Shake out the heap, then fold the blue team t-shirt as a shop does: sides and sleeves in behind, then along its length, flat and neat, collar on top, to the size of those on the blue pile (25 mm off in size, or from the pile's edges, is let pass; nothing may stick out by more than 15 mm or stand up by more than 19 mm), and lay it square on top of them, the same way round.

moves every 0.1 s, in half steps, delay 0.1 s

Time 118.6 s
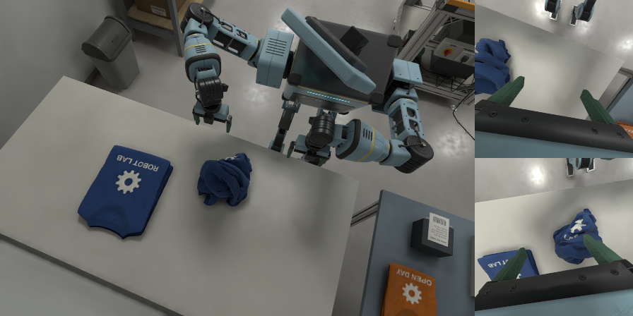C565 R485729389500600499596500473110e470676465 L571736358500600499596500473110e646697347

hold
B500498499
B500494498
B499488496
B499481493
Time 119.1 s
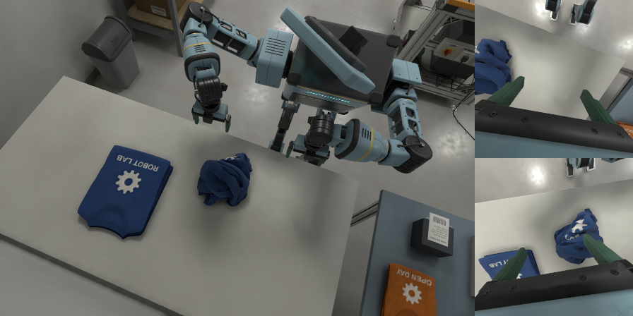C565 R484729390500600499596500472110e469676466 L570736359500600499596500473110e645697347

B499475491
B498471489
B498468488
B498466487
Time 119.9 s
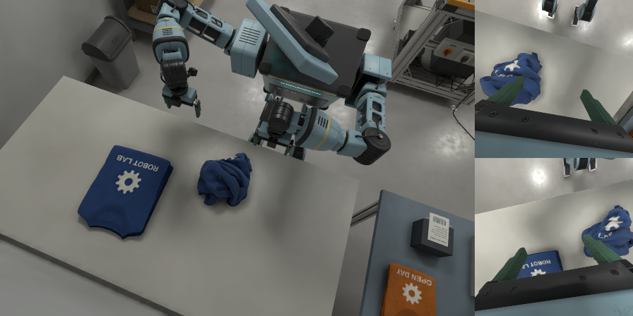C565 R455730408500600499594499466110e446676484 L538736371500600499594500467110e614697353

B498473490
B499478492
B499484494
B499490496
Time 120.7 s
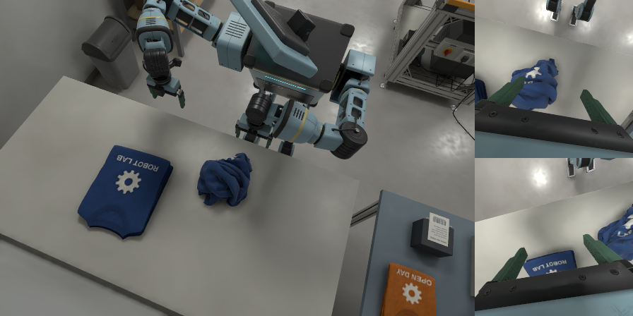C565 R441729417500600499593499463110e434676495 L524736378500600499593500463110e596697358

hold
hold
hold
hold
L503538492500498500485
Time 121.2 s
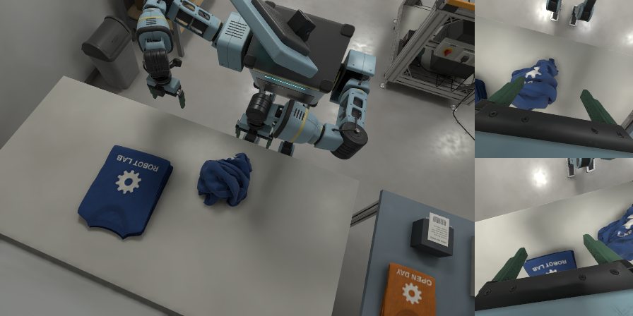C565 R441729417500600499593500463110e434676495 L524736378500600499593500463110e596697358

L504574482500494500470
L507590477500492500500
L507588479500494500473
L506588481500494500500
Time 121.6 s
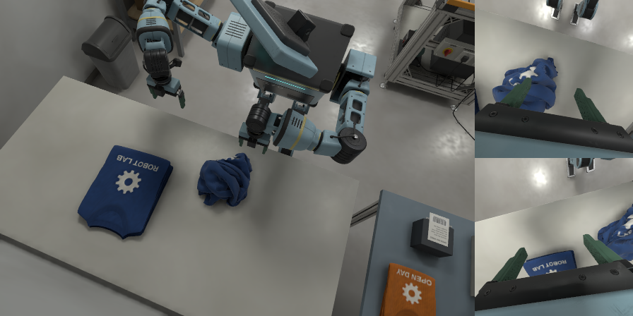C565 R441730417500600499593500463110e434676495 L524749375500600499594500467080e598704356

L506588481500494500484
L507588479500494500500
L504582480500494500500
L503552488
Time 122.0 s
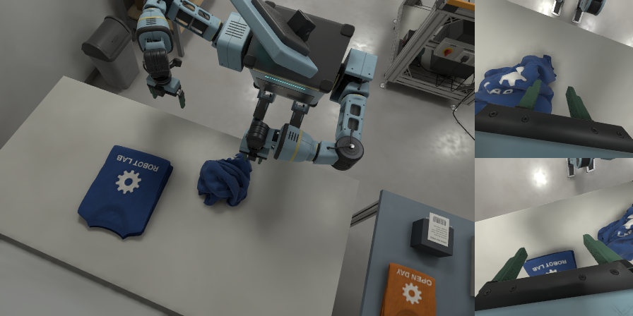C565 R441729417500600499593499463110e434676495 L526768370500600500596500471050e601715355

L502518496500498500500
hold
L500498500
hold
hold
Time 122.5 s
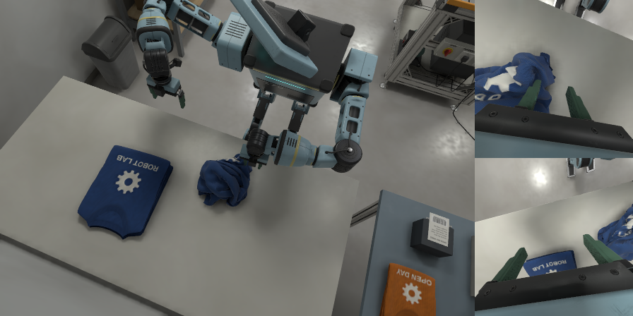C565 R441729417500600499593499463110e434676495 L526775369500600500596500473050e602719354

hold
L498498498
hold
L500500500
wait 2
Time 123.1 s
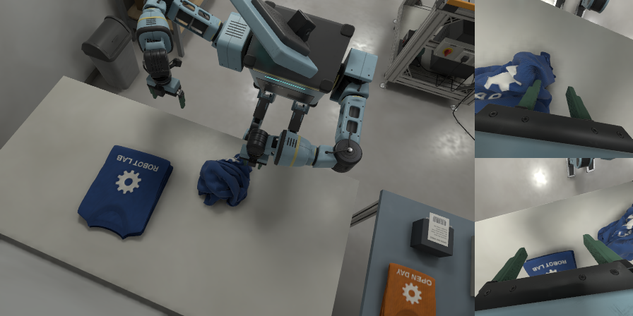C565 R441729417500600499593500463110e434676495 L526774368500600500596500473050e601718354

L500518500
L498536498
L498544498
L498542498
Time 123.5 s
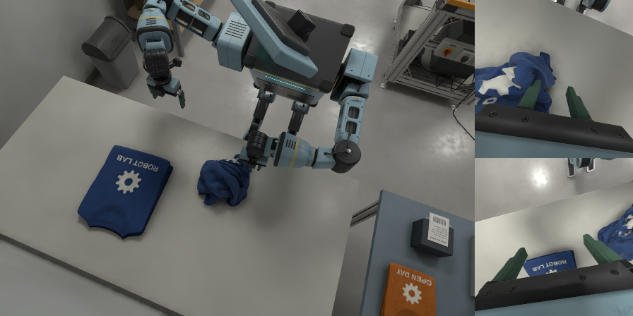C565 R441729417500600499593500463110e434676495 L526779368500600500596500473050e601720355

L498542500500500502500
L498540500
L500528498
hold
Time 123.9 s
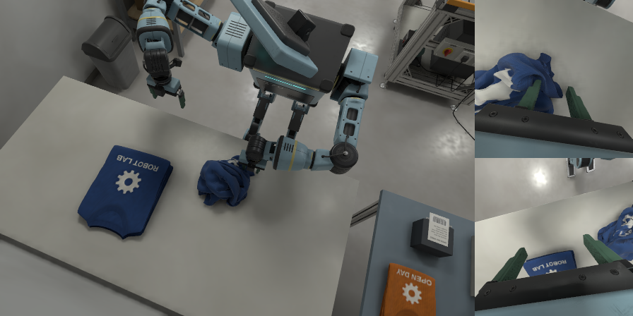C565 R441729417500600499593500463110e434676495 L525786368498600500596502473049e601725355

hold
hold
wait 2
L504514499501500494490
hold
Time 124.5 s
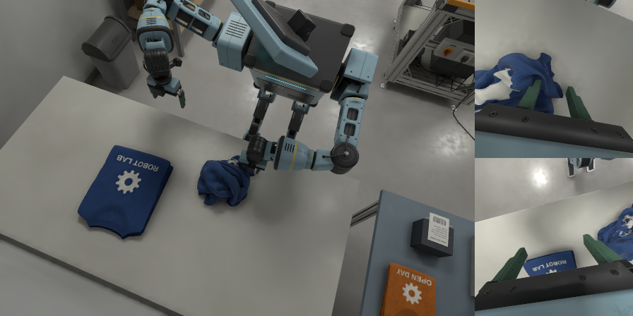C565 R441729417500600499593500463110e434676495 L525786368497600500596503472050e602725355

hold
L502512500
L502512500500498496490
hold
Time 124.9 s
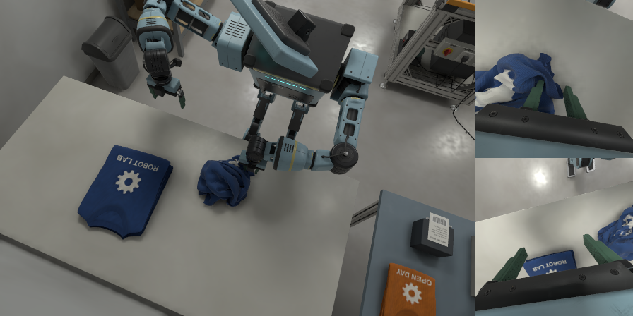C565 R441729417500600499593500463110e434676495 L525787368498600500596502473033e602725355

hold
hold
L504510499499500496490
hold
hold
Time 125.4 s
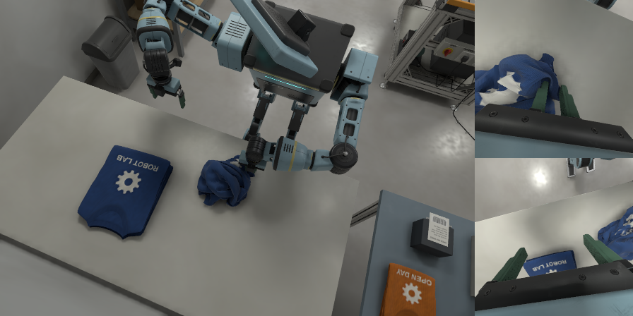C565 R441729417500600499593499463110e434676495 L525787368499600500596502473020e601726355

L504508499500500498500
L504508499500500498490
hold
hold
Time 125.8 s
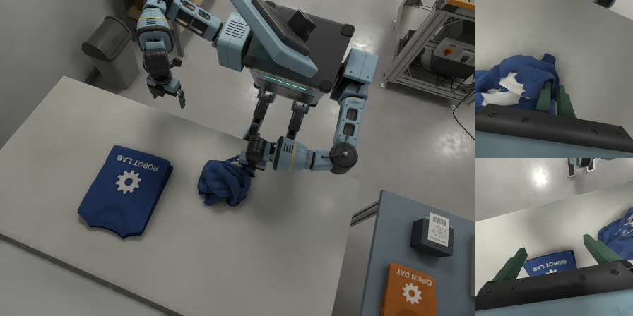C565 R441729417500600499593500463110e434676495 L525787368498600500596502473010e602726355

hold
L504506500500500498495
L504506500500500498495
hold
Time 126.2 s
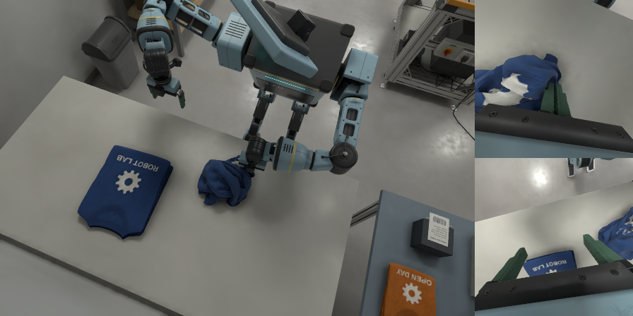C565 R441729417500600499593500463110e434676495 L525787368499600500596501473003e601726355

hold
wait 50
L502484498e500482498
L502464496
L501452494
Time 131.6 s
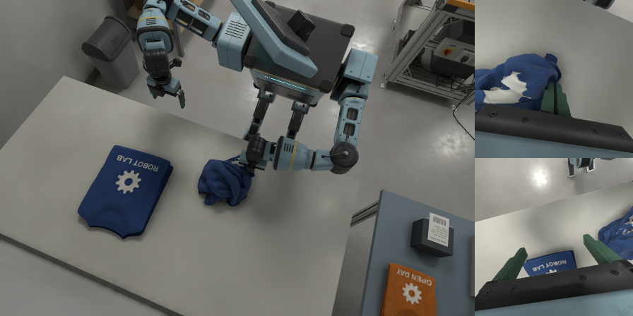C565 R441730417500600499593500463110e434676495 L525785368499600500596501473003e602725355

L500450496
L500450496
L500450496
L499440490500500504500
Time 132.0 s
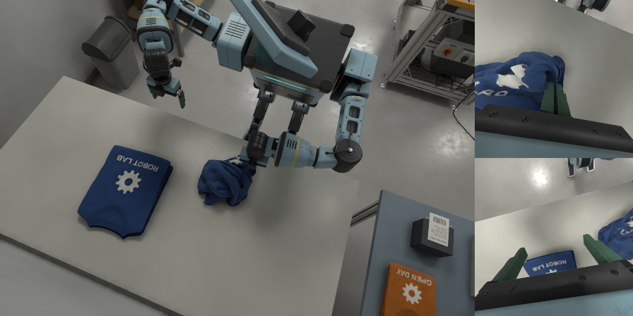C565 R441729417500600499593500463110e434676495 L526775367499600500596501473003e602719354

L500432484497500512500
L502428484496500514500
L502428484496500514500
L500428482496500514500
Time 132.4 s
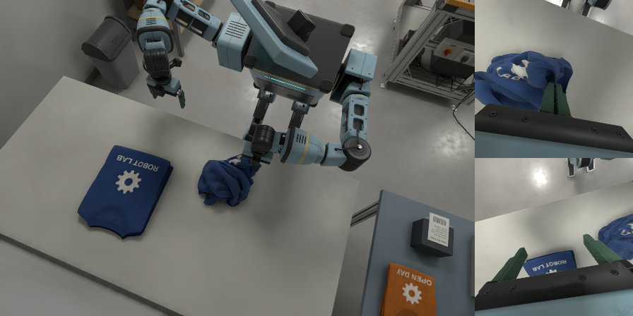C565 R441729417500600499593500463110e434676495 L526760364491600498596508473003e606712354

L500430482496500514500
L500428482496500514500
L502428482496500514500
L502426482496500514500
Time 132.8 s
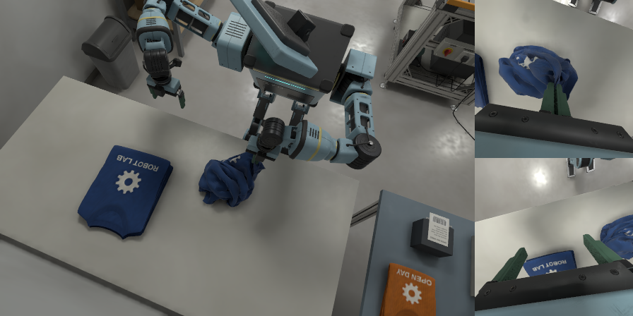C565 R441729417500600499593499463110e434676495 L526744360481598495595517472003e611706353

L500428482498500514500
L500426482498500514500e518466504
L500428482496500514500
L500426484496500514500
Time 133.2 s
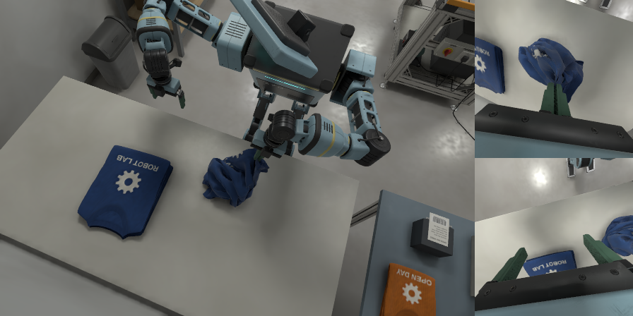C565 R441730417500600499593499463110e434676495 L526728356471595493592526472003e615700354

L502426482496500516500
L502428482496500514500
L502434484496500514500
L499458490
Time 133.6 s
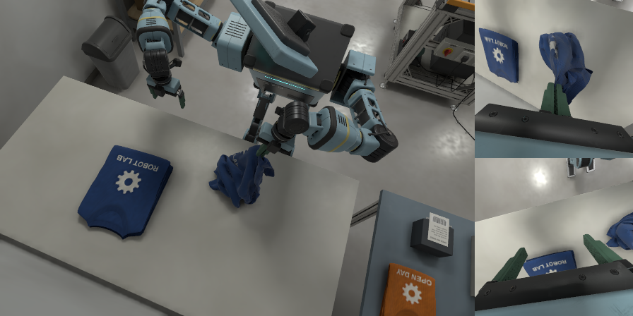C565 R441729417500600499593500463110e434676495 L527712353461592491589535471003e618694355

hold
hold
L500500500
hold
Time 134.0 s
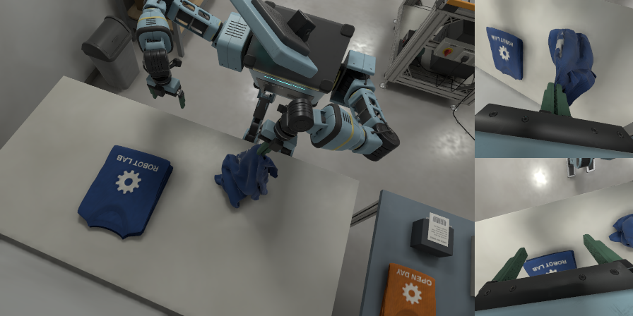C565 R441730417500600499593499463110e434676495 L527709352459591490588537471003e619692355

hold
L500500502
L500502502
hold
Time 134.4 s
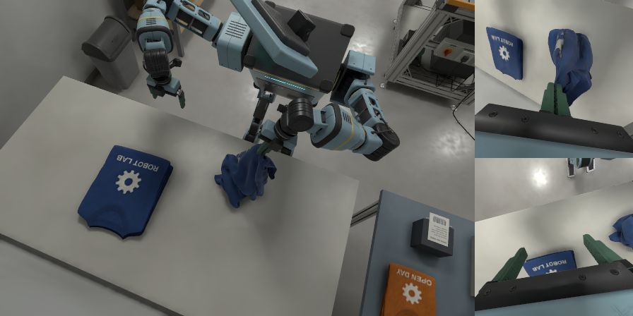C565 R441729417500600499593500463110e434676495 L527709352459591490588537471003e619692355

hold
hold
hold
hold
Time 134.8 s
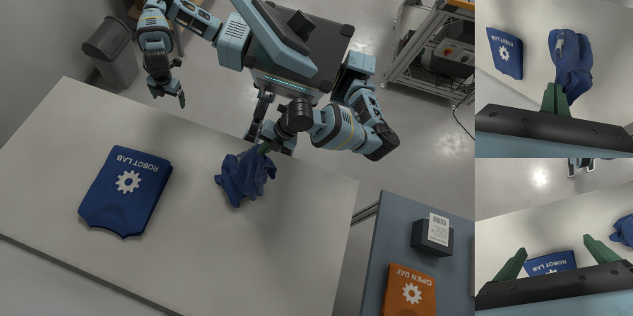C565 R441729417500600499593500463110e434676495 L527709352459591490588537471003e619692355

hold
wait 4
L502486500508488503500
L502474500515476506500
L502468500519472506500
